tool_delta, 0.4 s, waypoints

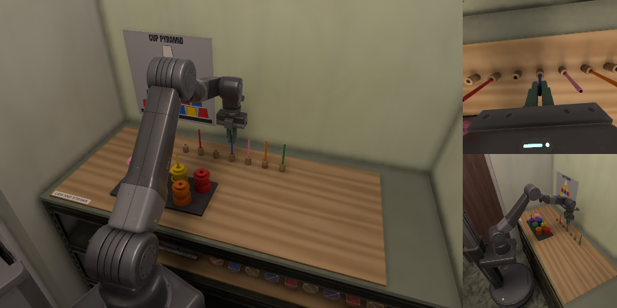R -3 712 1047, 0 100 0, 95 0 -32, 7. Base. Camera 826, 0 60 80, 100 1 0

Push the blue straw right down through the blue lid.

R494493434500500500499
